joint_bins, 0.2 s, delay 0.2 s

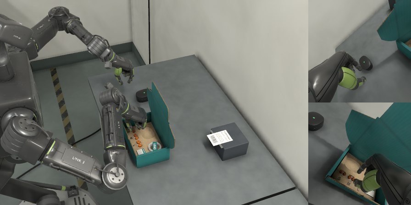R joints 55 26 -60 119 33 -105 67, 444 -64 80, -7 0 -100, 100 2 -7, 8, tips 15 31 124, 15 63 125, 6 44 71, -10 41 64, -22 40 57. L joints 93 52 -92 124 56 -79 76, 468 174 134, -1 0 -100, -100 -2 1, 9, tips 15 -30 125, 15 -64 126, 6 -44 74, -10 -40 66, -21 -39 60. Torso joints 368. Base. Camera 194 -1085 1165, 23 71 -67, 95 -31 0

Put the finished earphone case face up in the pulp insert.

128 128 128 128 128 128 128 19 128 128 128 128 128 128 128 127 129 128 127 129 129 127 129 128 128 128 128 128 128 128 26 128 128 128 128 128 128 128 128 128 128 128 128 128 128 128 128 128 128 128
